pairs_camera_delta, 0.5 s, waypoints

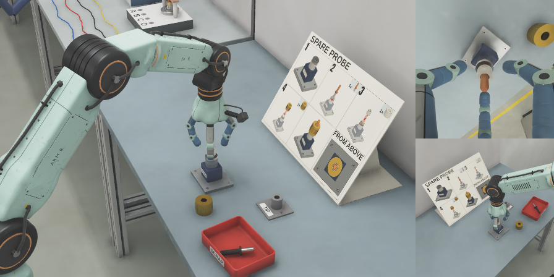R 7 18 1671, 1 82 57, -88 28 -39, 60, tips 0 -38 146, 33 19 146, -33 19 146. Camera 1066, -2 -83 -56

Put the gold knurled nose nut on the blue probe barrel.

position x=-6 y=-22 z=-59 rotation rx=-0.5 ry=+0.4 rz=+0.3 grip=+1 thumb thumb_x=+0 thumb_y=+0 thumb_z=+0 index index_x=+0 index_y=+0 index_z=+0 middle middle_x=+0 middle_y=+0 middle_z=+0
